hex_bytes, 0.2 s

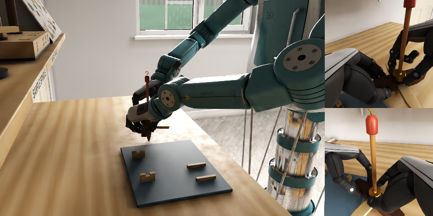R -43 314 811, 16 73 -66, -98 2 -21, 10, tips 14 28 124, 15 64 126, 6 44 70. L -49 329 770, 9 81 59, 99 0 -15, 20, tips 16 -28 124, 24 -63 125, 7 -63 126. Base. Camera 388, 0 33 95, 100 -1 0

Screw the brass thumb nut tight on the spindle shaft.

7F98008087288068F1FFF8028157FF7F57E87F48007FD7F4800800800800800800F14800800800800800800800800800800800800
